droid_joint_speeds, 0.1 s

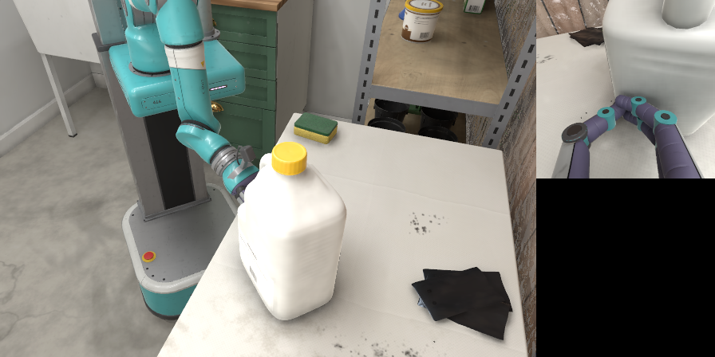R joints 1 63 110 137 72 -107, 600 65 50, 87 32 -38, 35 -94 0, 0, tips 0 -7 120, 10 -4 119, -10 3 122. Torso joints 574. Camera 1078 -180 606, -68 33 -66, 43 90 0

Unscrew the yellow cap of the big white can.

[-0.02, 0.01, -0.03, 0.03, -0.03, 0.01, 1.00, 0.000, 0.000, 0.000, 0.000, 0.000, 0.000, 0.000, 0.000, 0.000, 0.000]
